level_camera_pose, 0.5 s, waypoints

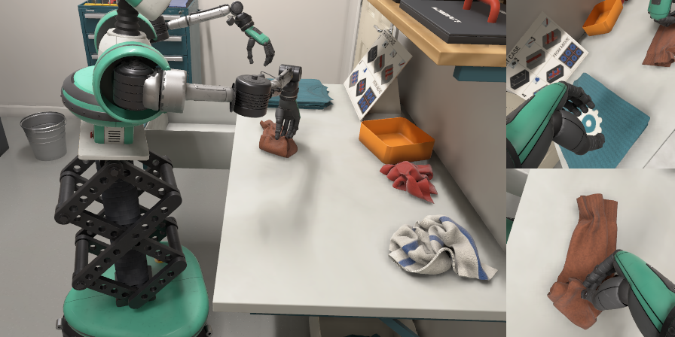R 100 683 1365, -22 79 -56, 27 61 75, 0, tips 16 38 125, 21 53 126, 6 53 125, -13 47 122, -28 49 110. L 34 546 1766, 0 100 0, -93 0 36, 45, tips 15 -16 124, 21 -77 125, 4 -77 125, -12 -77 121, -28 -80 109. Base. Camera 1520, 1 51 86, 100 -2 0
R525671591478579444527561575000t500500500i500500500m500500500r500500500l500500500 L509637691500600500407500536045t500500500i500500500m500500500r500500500l500500500 B500500500

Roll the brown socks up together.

R525670591478580444527561575000t500505496i500507499m498512500r499517501l498520502 L509637692500600500407500536046i500499500m500499499l501500500
